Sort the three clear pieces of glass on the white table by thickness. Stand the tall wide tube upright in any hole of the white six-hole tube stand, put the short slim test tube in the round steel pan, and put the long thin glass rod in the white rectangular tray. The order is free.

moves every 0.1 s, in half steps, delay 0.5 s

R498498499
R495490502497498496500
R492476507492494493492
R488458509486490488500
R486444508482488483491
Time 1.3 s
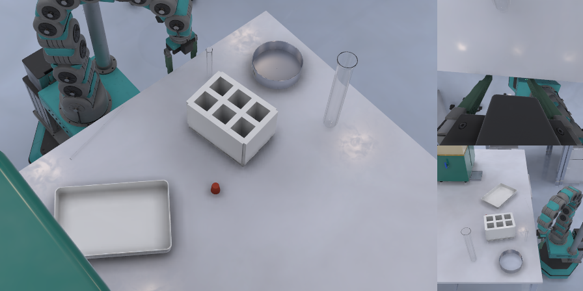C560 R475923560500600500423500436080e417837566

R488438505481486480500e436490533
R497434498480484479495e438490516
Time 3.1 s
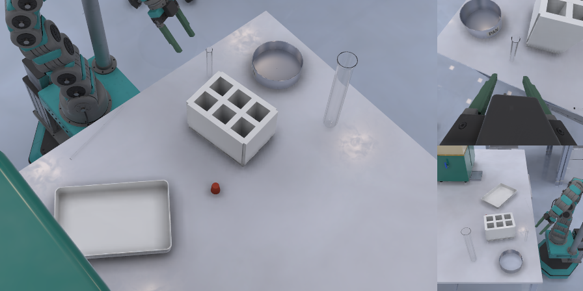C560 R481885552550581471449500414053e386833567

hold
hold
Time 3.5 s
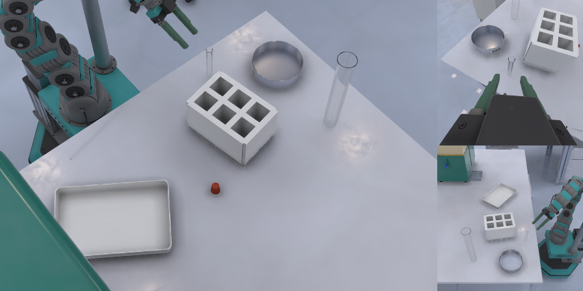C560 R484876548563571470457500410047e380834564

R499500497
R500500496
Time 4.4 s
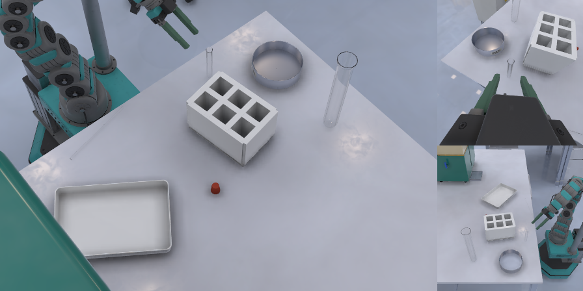C560 R485875547564571470457500410047e379834564

R537544479501498498497
R527530485
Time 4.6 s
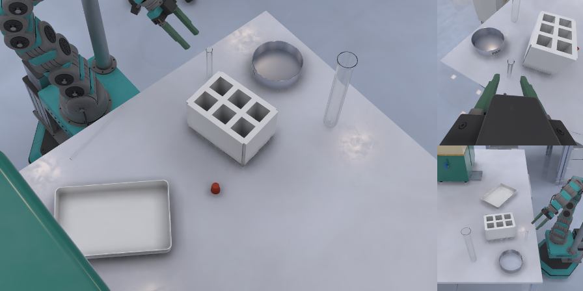C560 R486877547564571470457500410047e380834564

R522522489
R511512492
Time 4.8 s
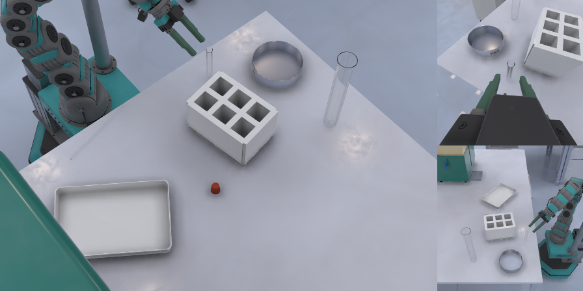C560 R491882544564571470457500410044e385835563

hold
R498498499
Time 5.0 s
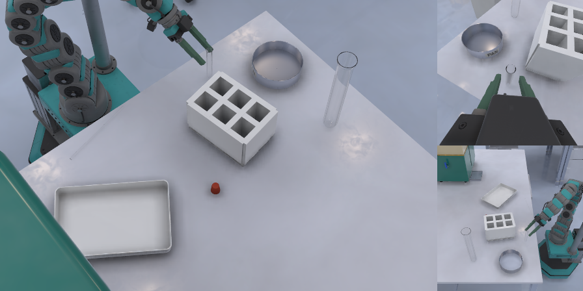C560 R496889541563571469457500410041e391836563

R500500500500500500497
R500500500500500500497
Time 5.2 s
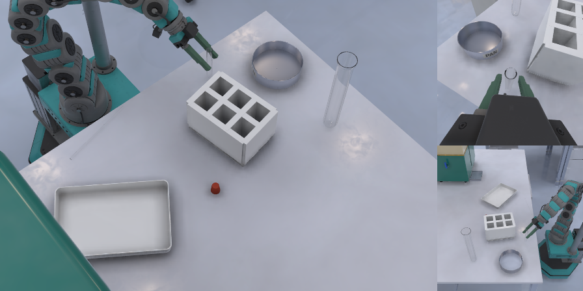C560 R500893540564571470458500409038e394837562

hold
hold
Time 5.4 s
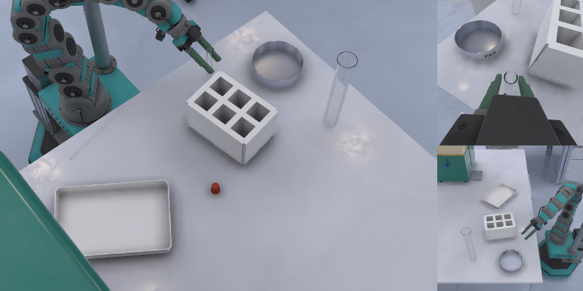C560 R501895539564571470458500409038e396837561

R498498499500500500497
R498498499500500500497
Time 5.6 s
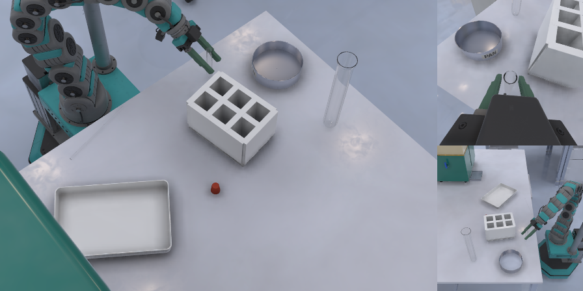C560 R501895539564571470458500409038e396837561

hold
R499500497500500500497
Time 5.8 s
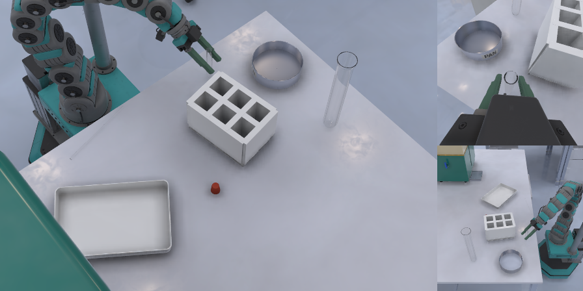C560 R501895539564571470458500409038e396837561

hold
R498500499500500500497
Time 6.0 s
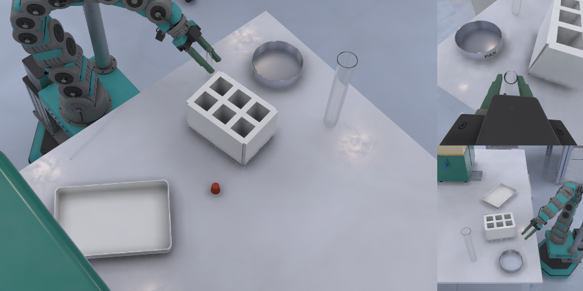C560 R501895539564571470458500409035e396837561

hold
R500498500500500500497
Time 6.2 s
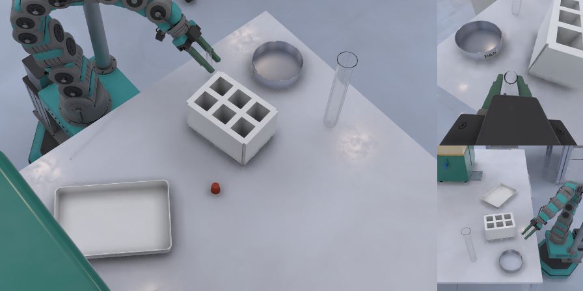C560 R501895539564571470458500409032e396837561

hold
R498500499501500498497
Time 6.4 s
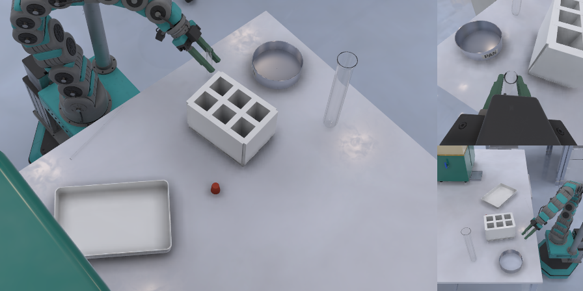C560 R501895539564571470458500409029e396837561

hold
R499498497500500500497
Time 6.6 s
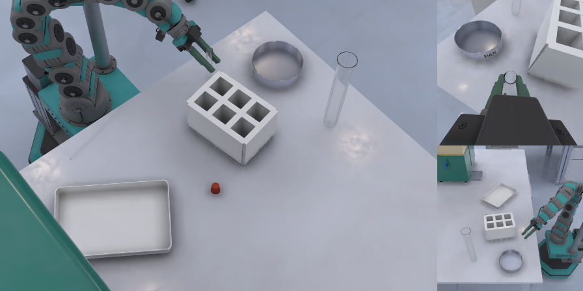C560 R501895539564571470458500409026e396837561

hold
R498500499500500500497
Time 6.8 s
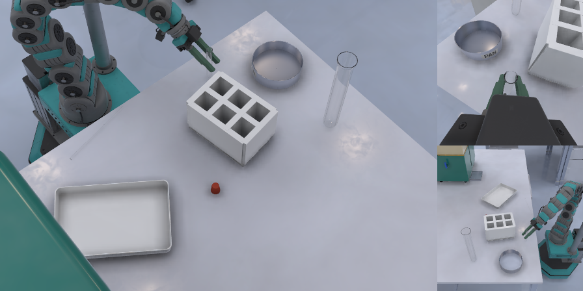C560 R501895539564571470458500409023e396837562

hold
R498498499500500500497
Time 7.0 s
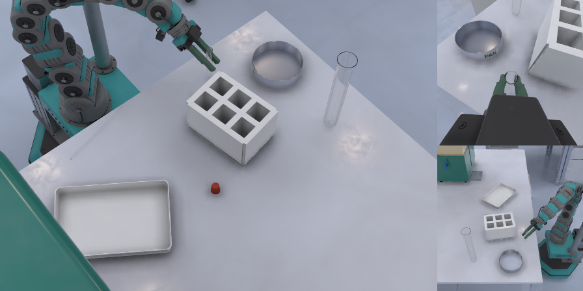C560 R501895539564571470458500409020e396837562

R500496500500500500497
R500486500500500500497
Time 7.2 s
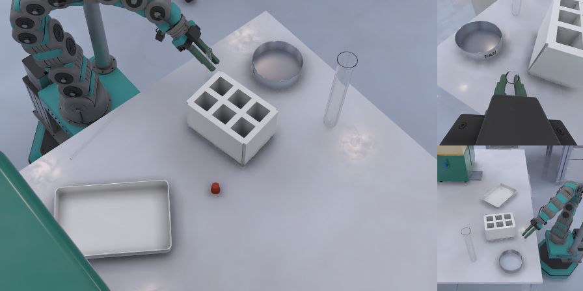C560 R501895539564571470458500409017e396837561

R498474499500500500497e497494489
R494462499500500500497
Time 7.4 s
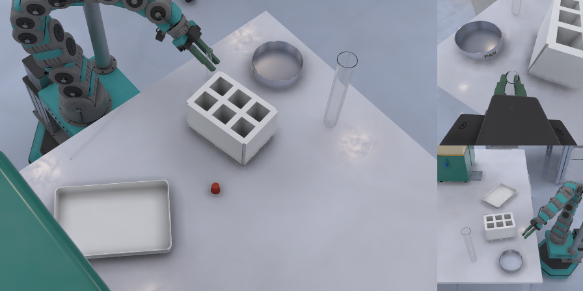C560 R501895539564571470458500409017e396837562

R488456500500500500497
R487462502500500500497
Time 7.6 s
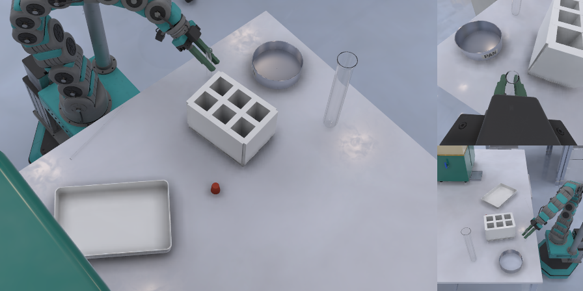C560 R501895539564571470458500409017e395837562

R488476500500502500497
R494486499500502500497
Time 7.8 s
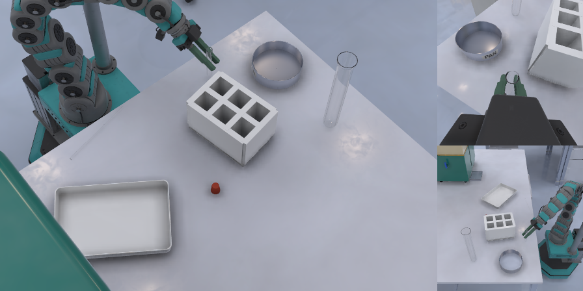C560 R501893539564571470458500409017e396837562

R498494499500500500497
R501498498500500500497
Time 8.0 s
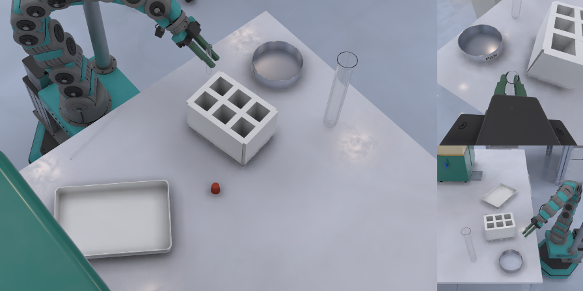C560 R501890539564571470458500409017e395836560

hold
R498498499501500498497
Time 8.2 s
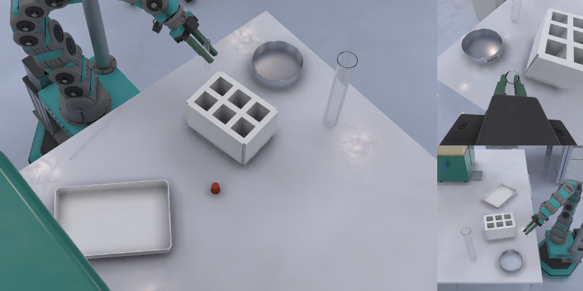C560 R499885539564571470458500409017e393835559

R498498499501500498497
R512496500500498500500
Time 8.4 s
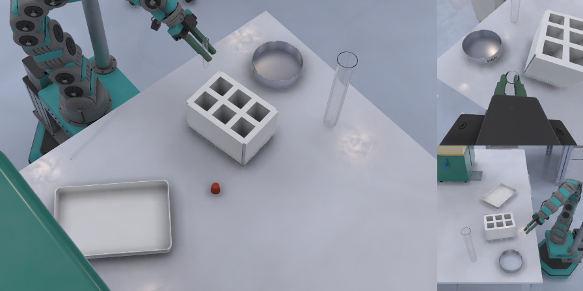C560 R499884539564571470457500410017e393835560

R535492504500496500497
R558486507500492500497
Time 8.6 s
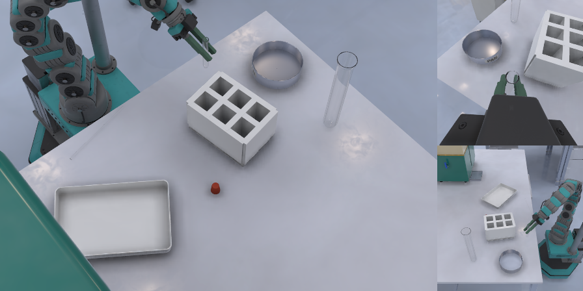C560 R499884539564571470457500410017e393834560

R579482510498488499500
R597482511499486497500
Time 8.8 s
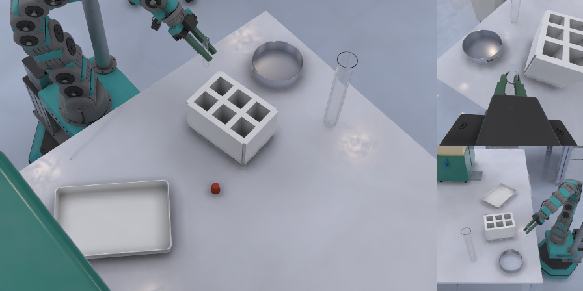C560 R499883539564571470457500410017e393835560

R603484512499484497497
R603492512499484497500
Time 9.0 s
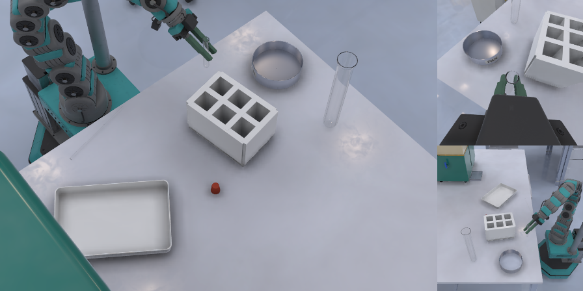C560 R500883540564571470458500409017e394834559

R602504514499484497497
R598518514499484497497
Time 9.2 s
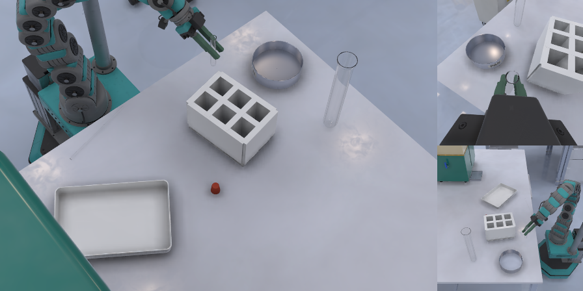C560 R506882540564571472460500408017e400834559

R592532513499482497497
R570540510498484495497
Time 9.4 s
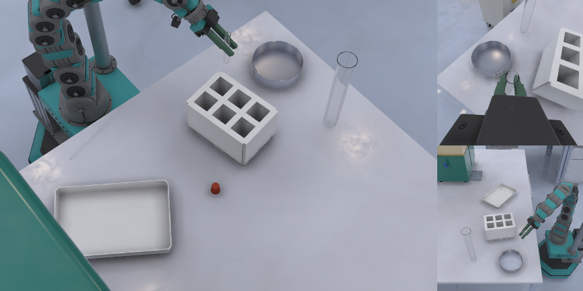C560 R517880542566571476465500406017e410833557

R543544508498486495497
R520536505499490497497
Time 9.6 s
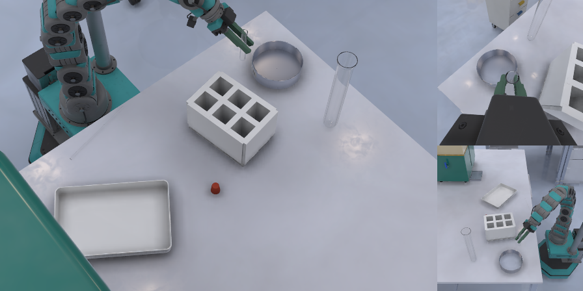C560 R529879543567572480471500404017e421834555

R503530502500496500497e506514485
R499520502501498498497
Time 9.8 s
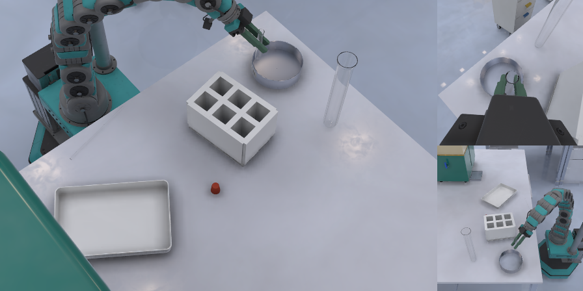C560 R540881545568572484477500403017e432837554

R497510501
R497504498500500500523
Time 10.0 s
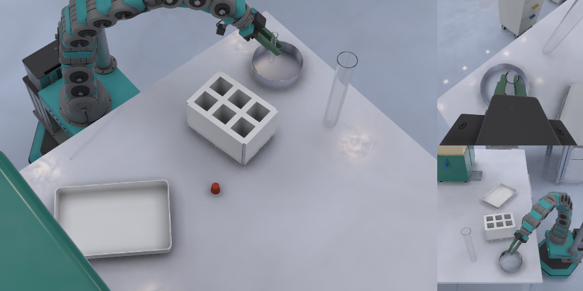C560 R549886546569572488483500401017e439840553

R498502499
hold
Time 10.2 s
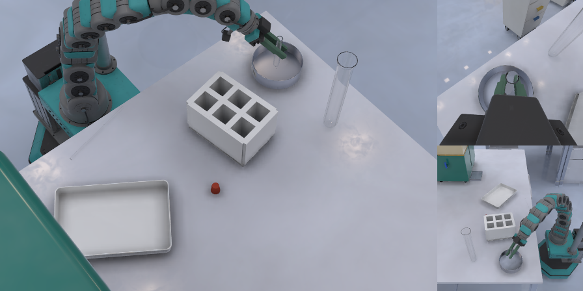C560 R552890546570571491487500401017e441842551

hold
hold
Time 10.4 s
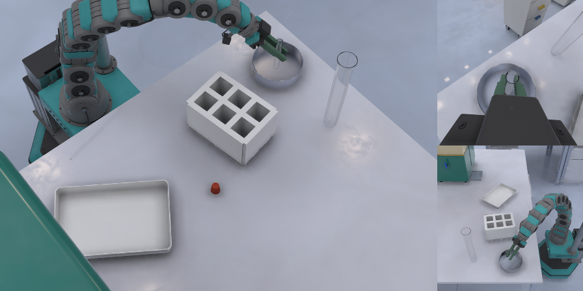C560 R552893547570571492488500401017e441843550

hold
hold
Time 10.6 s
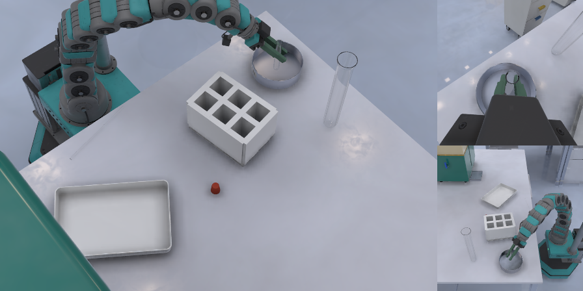C560 R552893547570571492488500401017e441843549

hold
hold
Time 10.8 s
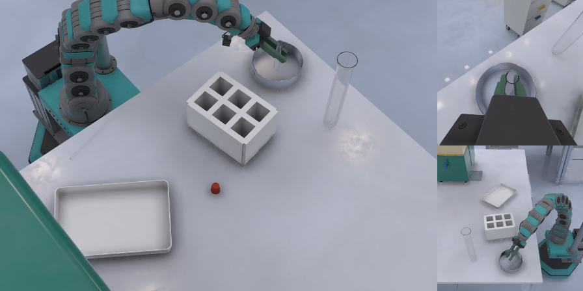C560 R552894547570571492488500401017e441843549

hold
hold
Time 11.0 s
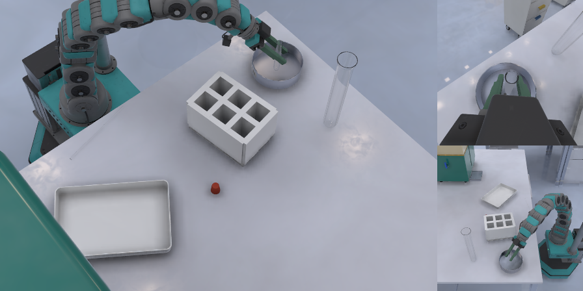C560 R552894547570571492488500401033e441843549

R497496501
R496494503
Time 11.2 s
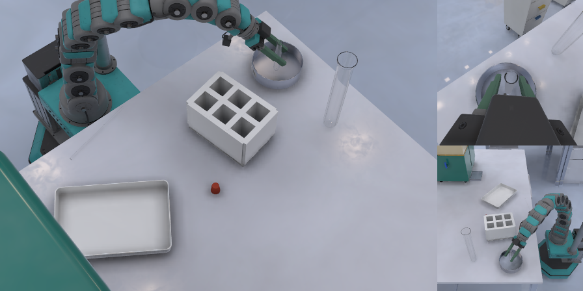C560 R552894547570571492488500401040e441843549

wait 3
R481482501
R464466503501500498503
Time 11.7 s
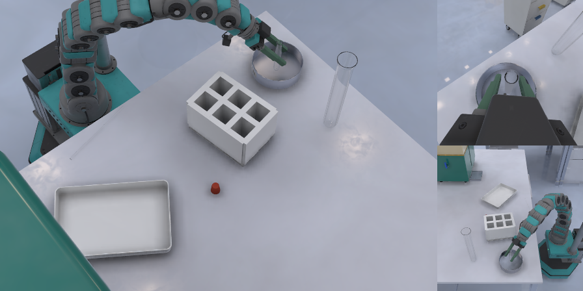C560 R552893547570571492488500401040e441843549

R451448505500502496500
R447438505498502492511
R459428491496504482500
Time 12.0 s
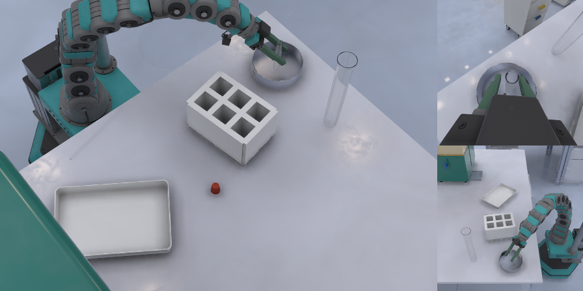C560 R552893547570571492488500401040e441843550

R481428473497508473519
R508438449496510470500
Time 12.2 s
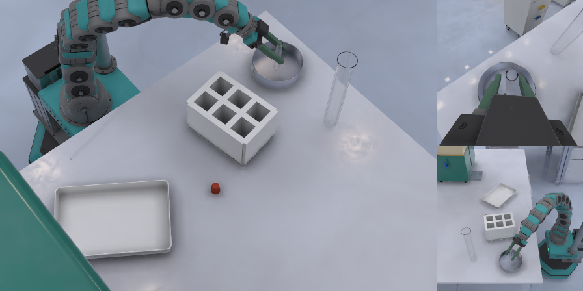C560 R549891547570571492488500401040e440842550

R530442430495510468510
R545456420494510469500
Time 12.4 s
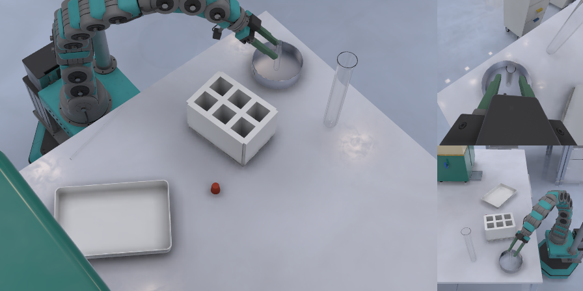C560 R544885547572569491487500401040e434840550

R553464415493510471507
R555468414492510473500
